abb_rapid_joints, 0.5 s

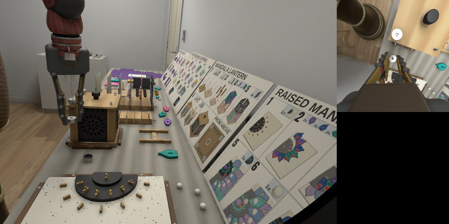R joints 4 20 45 93 10 27 -144, 511 -10 131, -6 8 -99, 75 66 0, 22. Torso joints 413. Base. Camera 868 -489 359, -18 92 -34, 97 22 9
MoveAbsJ [3.8,19.6,44.8,92.7,9.6,27.0,-143.9], vmax, fine, tool0;
g_MoveTo 21.8;
Set_torso [412.6];
Set_base [0.0,0.0,0.0];

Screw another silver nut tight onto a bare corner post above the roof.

MoveAbsJ [0.6,14.4,40.1,93.6,6.4,36.8,-147.6], vmax, fine, tool0;
g_MoveTo 12.2;
Set_base [0.1,-0.1,0.0];
